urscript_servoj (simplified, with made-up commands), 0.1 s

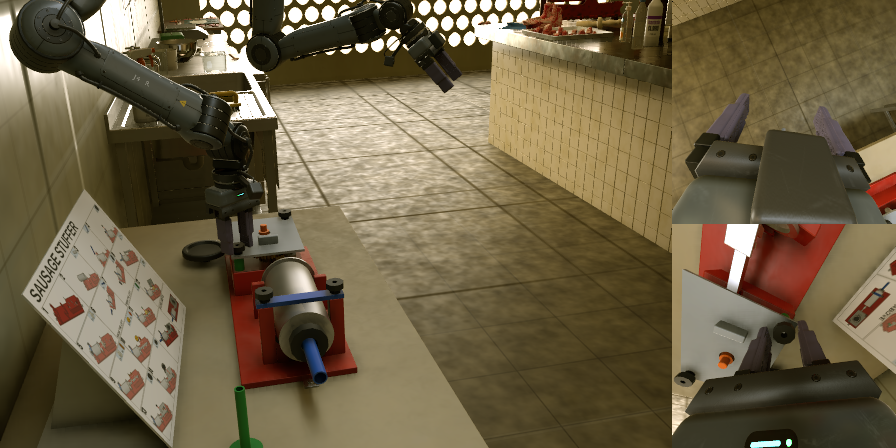R joints -26 53 -32 112 -38 -52 -69, 149 -296 119, 0 0 -100, -39 -92 0, 39. L joints -15 7 0 125 -3 -70 3, 466 275 346, 64 6 -77, -3 -99 -10, 94. Torso joints 725. Base. Camera 748 -1402 643, -31 88 -37, 95 32 -4
right: servoj([-0.4496, 0.9273, -0.5642, 1.9572, -0.6559, -0.9006, -1.2108])
right: rq_move(150)
left: servoj([-0.2612, 0.1153, 0.0066, 2.1806, -0.0450, -1.2252, 0.0450])
left: rq_move(0)
set_torso([0.725])
set_base([0.000, 0.000, 0.0000])

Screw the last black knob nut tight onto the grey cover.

right: servoj([-0.4465, 0.9257, -0.5619, 1.9556, -0.6640, -0.8996, -1.2069])
set_base([0.000, 0.000, 0.0001])
